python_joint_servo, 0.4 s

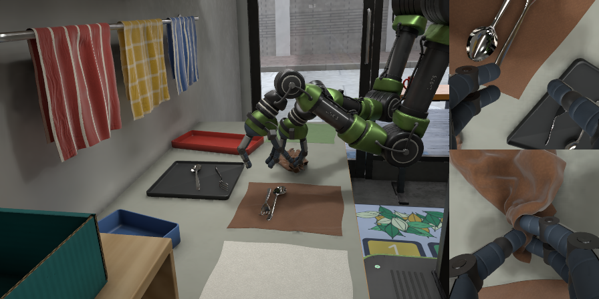R joints -50 20 93 -36 -90 -139, 473 129 46, 1 -18 -98, -100 3 -2, 0, tips 0 -6 145, 12 5 148, -12 7 147. L joints 10 10 119 -6 -86 -164, 554 316 111, 9 -9 -99, 90 44 5, 44, tips 0 31 146, 12 -30 147, -12 -30 146. Torso joints 549. Base. Camera 381 1334 515, 24 -91 -33, -97 -24 -6
right.servo_j([-0.870, 0.342, 1.619, -0.632, -1.568, -2.424])
right.gripper.move(0.000)
right.move_thumb(0.000, -0.006, 0.145)
right.move_index(0.012, 0.005, 0.148)
right.move_middle(-0.012, 0.007, 0.147)
left.servo_j([0.174, 0.173, 2.073, -0.109, -1.493, -2.863])
left.gripper.move(0.044)
left.move_thumb(0.000, 0.031, 0.146)
left.move_index(0.012, -0.030, 0.147)
left.move_middle(-0.012, -0.030, 0.146)
torso.move(0.549)
base.move(0.000, 0.000, 0.000)

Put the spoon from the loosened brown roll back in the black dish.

right.servo_j([-0.871, 0.342, 1.614, -0.632, -1.564, -2.420])
right.gripper.move(0.025)
right.move_thumb(0.000, -0.025, 0.145)
right.move_index(0.012, 0.025, 0.147)
right.move_middle(-0.012, 0.026, 0.147)
left.gripper.move(0.043)
left.move_thumb(0.000, 0.030, 0.146)
left.move_index(0.012, -0.029, 0.147)
left.move_middle(-0.012, -0.029, 0.146)
